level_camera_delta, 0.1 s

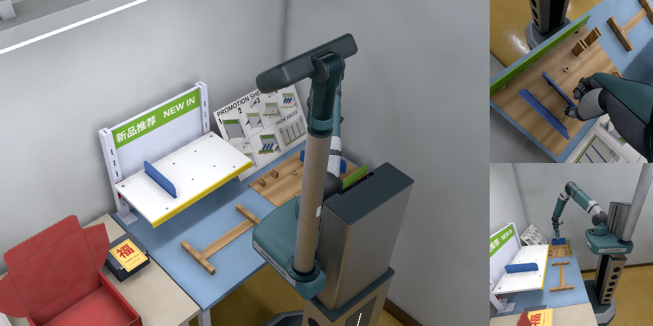R 293 1349 1556, 40 80 45, -53 60 -60, 2, tips 17 45 122, 22 62 91, 5 64 95. Base. Camera 1466, 0 68 74, 100 0 0

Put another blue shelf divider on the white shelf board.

R500512500500500500501t500500500i500500500m500500500 B500500500
